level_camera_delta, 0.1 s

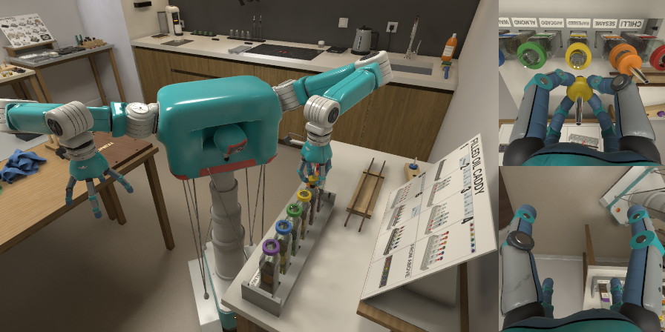R -394 487 584, 0 100 0, 95 0 32, 126, tips 0 -73 123, 72 0 123, 0 72 123, -72 0 123. L 180 522 694, 1 100 1, -27 -1 96, 26, tips 0 17 122, 20 0 122, 0 -23 122, -19 0 122. Base. Camera 1627, -1 57 82, 100 2 0

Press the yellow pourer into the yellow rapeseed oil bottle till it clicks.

R500500500t500500500i500500500m500500500r500500500 L481505503500500500485t500477486i468497479m501532480r529497482 B500500500
